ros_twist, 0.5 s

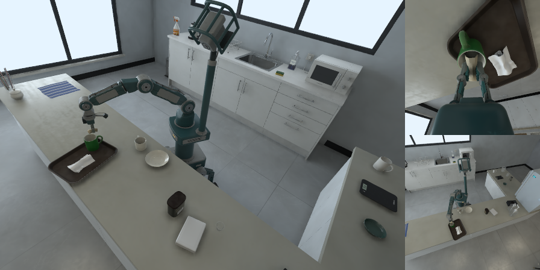R 674 16 158, 0 1 -100, -1 100 1, 10. Base. Camera 570 1203 1052, -40 -66 -64, -89 43 12

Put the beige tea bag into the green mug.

twist: {linear: {x: 0.033, y: -0.005, z: -0.030}, angular: {x: 0.00, y: 0.00, z: 0.00}}
gripper: {position: 0.010}
cmd_vel: {linear: {x: 0.000, y: 0.000}, angular: {z: 0.000}}
